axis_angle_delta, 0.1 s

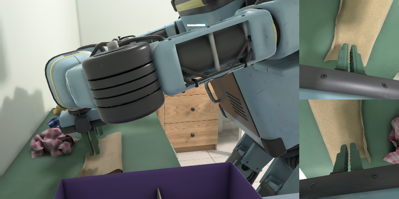R 458 -55 833, -18 4 -98, 98 2 -18, 7. L 460 71 832, -17 -6 -98, -99 -1 17, 6. Base. Camera 371 716 1153, -10 -95 -28, -99 11 -4

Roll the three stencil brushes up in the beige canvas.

right position: -2.3 0.5 -0.2; rotation: 0.33 -0.93 -0.13 7.5; gripper: 0.4
left position: -2.2 -0.9 -0.1; rotation: -0.36 -0.93 0.07 7.0; gripper: 0.3
base: 0.0 0.0 0.0
